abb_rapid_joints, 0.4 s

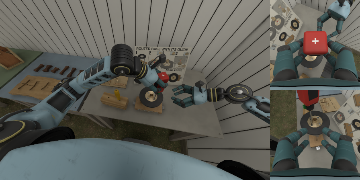R joints 25 84 -43 125 -54 43 -156, 389 -161 229, 15 81 -57, 98 -18 0, 35, tips 18 -26 130, 19 26 131, -19 25 131, -19 -25 131. L joints 52 26 -51 131 -123 83 -71, 390 -57 324, 31 -64 -70, -90 -43 0, 35, tips 18 25 130, 19 -25 131, -19 -25 130, -19 26 131. Torso joints 814. Base. Head 10 57. Camera 120 11 651, 53 10 -84, 17 -98 0
T_ROB_R: MoveAbsJ [25.4,84.2,-42.7,125.1,-54.4,43.3,-156.4], vmax, fine, tool0;
T_ROB_R: g_MoveTo 34.9;
T_ROB_R: Set_thumb [18.2,-25.5,130.5];
T_ROB_R: Set_index [18.6,25.6,131.0];
T_ROB_R: Set_middle [-18.6,25.2,130.8];
T_ROB_R: Set_ring [-18.6,-25.2,130.9];
T_ROB_L: MoveAbsJ [51.7,25.9,-50.6,130.8,-123.1,82.8,-71.3], vmax, fine, tool0;
T_ROB_L: g_MoveTo 34.6;
T_ROB_L: Set_thumb [18.4,25.4,130.2];
T_ROB_L: Set_index [18.6,-25.4,130.5];
T_ROB_L: Set_middle [-18.6,-24.6,130.2];
T_ROB_L: Set_ring [-18.6,26.1,131.0];
Set_torso [814.1];
Set_base [0.0,0.0,0.0];
Set_head [10.1,57.1];

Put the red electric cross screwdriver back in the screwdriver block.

T_ROB_R: MoveAbsJ [25.4,84.4,-42.7,125.3,-54.3,43.2,-156.4], vmax, fine, tool0;
T_ROB_R: g_MoveTo 34.6;
T_ROB_R: Set_thumb [18.2,-25.4,130.5];
T_ROB_R: Set_index [18.6,25.3,130.9];
T_ROB_R: Set_middle [-18.6,24.6,130.6];
T_ROB_R: Set_ring [-18.6,-25.4,130.9];
T_ROB_L: MoveAbsJ [52.6,25.2,-51.2,131.6,-125.0,84.4,-68.1], vmax, fine, tool0;
T_ROB_L: g_MoveTo 19.5;
T_ROB_L: Set_thumb [18.0,-7.8,115.1];
T_ROB_L: Set_index [18.6,22.7,98.6];
T_ROB_L: Set_middle [-18.6,22.2,100.2];
T_ROB_L: Set_ring [-18.6,-23.1,98.9];
Set_head [10.0,57.0];
